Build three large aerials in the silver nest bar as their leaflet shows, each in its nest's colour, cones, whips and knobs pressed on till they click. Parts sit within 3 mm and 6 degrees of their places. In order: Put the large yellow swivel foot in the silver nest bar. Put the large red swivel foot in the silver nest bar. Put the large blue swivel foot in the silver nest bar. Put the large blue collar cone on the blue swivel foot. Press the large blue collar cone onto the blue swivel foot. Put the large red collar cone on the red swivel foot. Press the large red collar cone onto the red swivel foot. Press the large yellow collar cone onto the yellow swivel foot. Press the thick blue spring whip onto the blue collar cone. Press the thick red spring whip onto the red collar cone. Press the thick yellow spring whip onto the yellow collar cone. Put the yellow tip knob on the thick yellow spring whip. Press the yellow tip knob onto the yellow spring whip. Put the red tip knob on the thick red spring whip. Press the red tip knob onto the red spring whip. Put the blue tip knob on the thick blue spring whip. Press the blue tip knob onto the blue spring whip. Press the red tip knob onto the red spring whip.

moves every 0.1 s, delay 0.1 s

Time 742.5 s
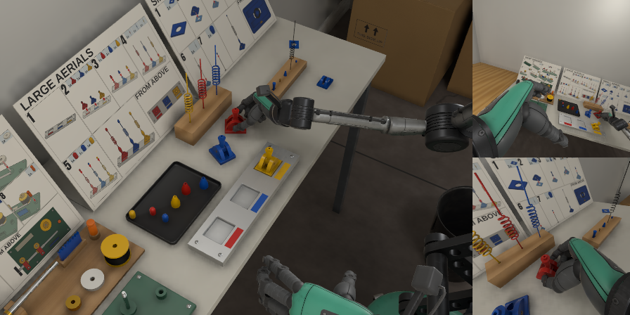C549 R499764510429571500501500600019t515523624i515569626m507544574r490540566l478539560e618737475 L525677349496557582599516494096t515512623i521394624m504394625r487393622l472396602e596725290

R501500500t500505499i501494498r500500499l501500499
Rt501512497i502488496m500500497r500500497l501501498
Rt501518496i502483495l501501497
Rt501517496i502484496m500500497r500500497
Rt501517496m500500497r500500497l501500498
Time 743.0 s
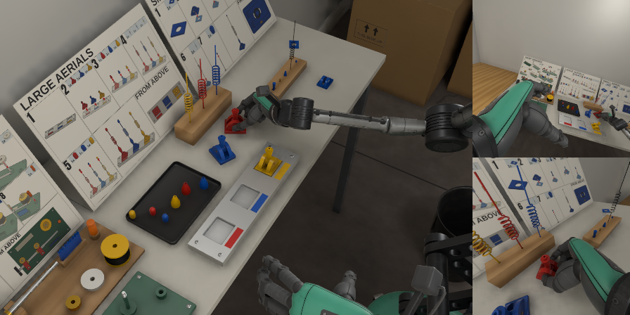C549 R500764510429571500501500600017t515524624i515567625m507544571r490540563l479540557e618737475 L525677349496557582599516494096t515512623i521394624m504394625r487393622l472396602e596725290

Rm500500497r500500497l500500498
Rm500500497r500500497l500500498
R500498500
R501491500500499500500m500500497r500501497l500501498
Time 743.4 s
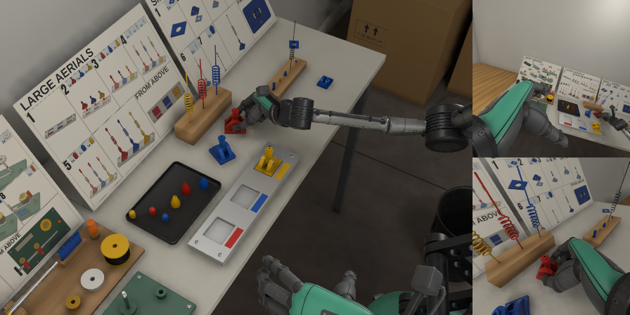C549 R500764510430571500501500600017t515524624i515567625m507544567r490540560l479540554e618737475 L525677349496557582599516494096t515512623i521394624m504394625r487393622l472396602e596725290

R502483498e502498507
R505477491500496500500
R508474483500493500500t502517496m500501497r500501498l500501498
R511471473500489499500
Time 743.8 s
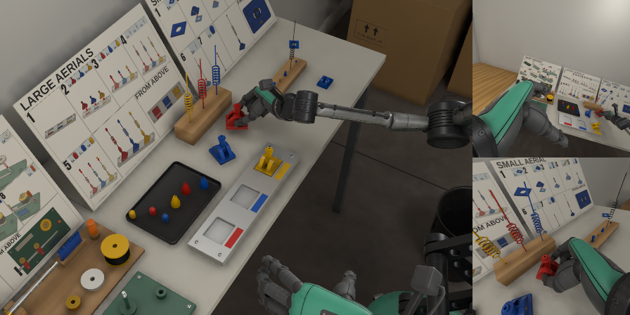C549 R502755506430571497496500600017t515524624i515567625m507544565r490541558l478541552e621737478 L524677349496557582599516494096t515512623i521394624m504394625r487393622l472396602e596725290

R511470463500486499500
R508473456500484499500r499501499e510498508
R503479453500482498500e505497507
R497486451500481498500e499497504
